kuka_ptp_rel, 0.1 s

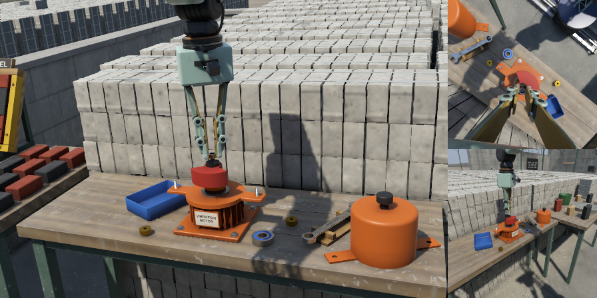R joints 4 54 65 0 62 -33, 1014 -60 1002, 0 0 -100, -49 87 0, 18. Torso joints 149. Camera -12 -505 1402, 87 35 -34, 35 -93 -7

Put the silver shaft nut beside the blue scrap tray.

PTP_REL {A1 -0.14, A2 -0.41, A3 -0.75, A4 -0.01, A5 1.22, A6 -1.01}
GRIP(0.3)
